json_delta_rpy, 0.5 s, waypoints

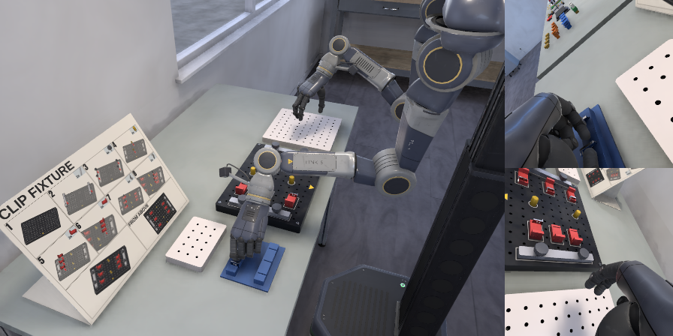R 407 -204 98, 0 0 -100, 62 79 0, 80, tips 15 -1 124, 24 94 125, 6 94 125, -10 40 66, -21 39 59. L 428 396 -3, 0 12 -99, -1 -99 -12, 3, tips 17 -34 105, 18 -61 108, 7 -43 74, -10 -40 66, -22 -39 60. Base. Camera 196 962 709, 28 -76 -59, -94 -35 1

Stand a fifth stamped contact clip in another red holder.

{"right": {"position": {"x": 0.4, "y": 0.5, "z": -0.1}, "rotation": {"roll": -0.1, "pitch": 0.0, "yaw": 0.1}, "thumb": {"thumb_x": 0.1, "thumb_y": 0.1, "thumb_z": 0.0}, "index": {"index_x": 0.0, "index_y": 0.2, "index_z": 0.0}, "middle": {"middle_x": 0.0, "middle_y": 0.2, "middle_z": 0.0}, "ring": {"ring_x": 0.0, "ring_y": 0.0, "ring_z": -0.3}, "little": {"little_x": 0.3, "little_y": 0.1, "little_z": -0.1}}, "left": {"position": {"x": -0.4, "y": 0.5, "z": -2.8}, "rotation": {"roll": -0.1, "pitch": 0.2, "yaw": 0.1}, "grip": 0.00, "thumb": {"thumb_x": -0.1, "thumb_y": -3.1, "thumb_z": 0.9}, "index": {"index_x": 1.3, "index_y": 8.4, "index_z": 0.1}, "middle": {"middle_x": -0.1, "middle_y": -0.2, "middle_z": 0.0}, "ring": {"ring_x": 0.0, "ring_y": -0.3, "ring_z": 0.1}, "little": {"little_x": 0.2, "little_y": 0.0, "little_z": 0.1}}, "base": {"forward": 0.0, "left": -0.1, "turn_left": 0.0}}
